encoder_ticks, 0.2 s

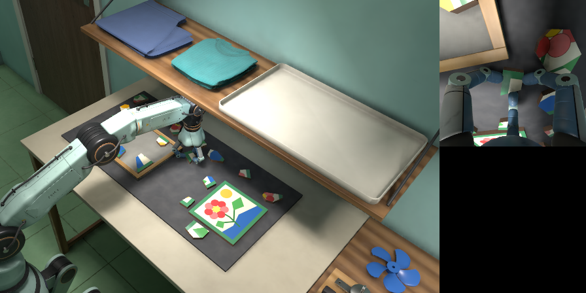R joints 10 44 39 2 84 32, 663 -107 12, 0 0 -100, 75 -66 0, 34, tips 0 -26 133, 20 14 132, -20 13 132. Torso joints 13. Base. Camera -189 -897 1178, 57 44 -69, 66 -74 7
2160,2546,2489,2075,3000,2408,34,0,-26,133,20,14,132,-20,13,132,13,0,0,2048

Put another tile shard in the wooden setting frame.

2160,2545,2484,2075,3005,2408,19,0,-19,129,15,7,129,-15,8,129,13,0,0,2048
